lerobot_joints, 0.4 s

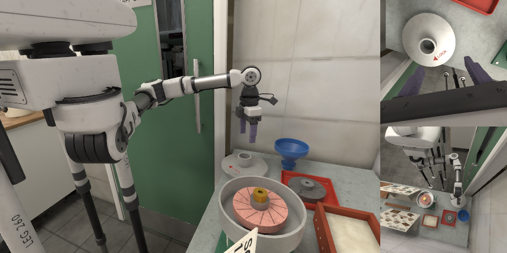R joints -110 93 81 101 84 98 156, 501 434 191, 1 -1 -100, 53 -85 1, 80. Torso joints 655. Base. Camera 595 -263 513, -40 83 -38, 91 42 -5
{"j1.pos": -109.7, "j2.pos": 93.4, "j3.pos": 81.2, "j4.pos": 100.6, "j5.pos": 84.3, "j6.pos": 97.7, "j7.pos": 156.2, "grip.pos": 73, "t1.pos": 655.0, "forward.pos": 0.0, "left.pos": 0.0, "turn_left.pos": 0.0}

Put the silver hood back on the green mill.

{"j1.pos": -110.0, "j2.pos": 87.9, "j3.pos": 88.4, "j4.pos": 94.1, "j5.pos": 91.8, "j6.pos": 91.3, "j7.pos": 154.6, "grip.pos": 73, "t1.pos": 655.1, "forward.pos": 0.1, "left.pos": 0.0, "turn_left.pos": 0.0}
